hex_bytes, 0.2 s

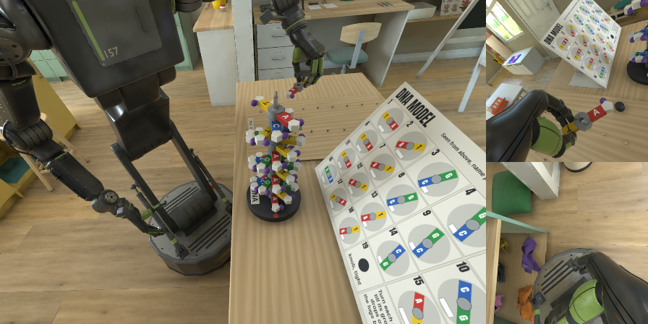R -377 762 461, 70 48 53, -4 77 -64, 96, tips 15 -12 123, 21 106 124, 4 106 125, -13 107 122, -28 104 102. L 158 322 643, -5 100 -6, -73 1 69, 11, tips 15 -34 123, 24 -60 125, 6 -60 125, -10 -42 56, -22 -42 51. Base. Camera 1307, -6 71 70, 100 8 0

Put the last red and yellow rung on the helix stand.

8008008008008008000008008008008008008008008008008008008008008008009717416F67DB8029CFFFF800800800800800800800800800800800800800800800800800800
